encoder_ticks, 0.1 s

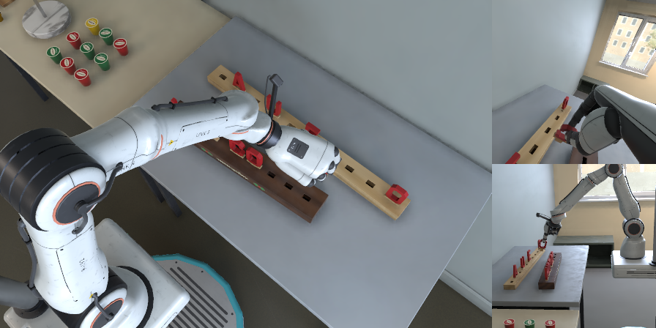R joints -1 12 120 -89 57 131, 634 -159 155, 39 -16 -91, 8 -98 21, 0, tips 21 51 176, 24 79 178, 9 64 89, -14 60 80, -31 59 72. Torso joints 530. Base. Camera 193 -308 1035, 31 30 -90, 66 -75 -2
2035,2189,3418,1030,2691,3536,0,21,51,176,24,79,178,9,64,89,-14,60,80,-31,59,72,530,0,0,2048

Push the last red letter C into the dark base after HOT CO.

1988,2237,3342,1110,2853,3510,0,23,67,171,25,64,172,9,63,89,-14,61,79,-30,59,73,530,0,0,2048
